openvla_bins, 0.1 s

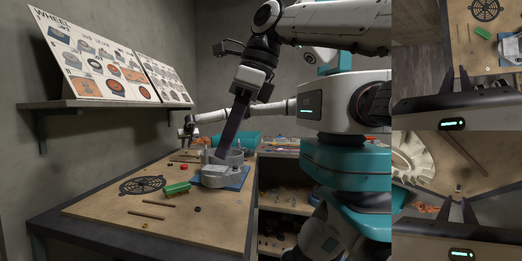R -67 105 1251, -14 61 78, -97 6 -22, 30. L 58 44 393, -32 92 23, 31 -12 94, 17. Base. Camera 1153, -3 -99 -11

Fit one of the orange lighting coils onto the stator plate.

128 133 128 128 128 128 60 128 128 128 128 128 128 34 128 128 128
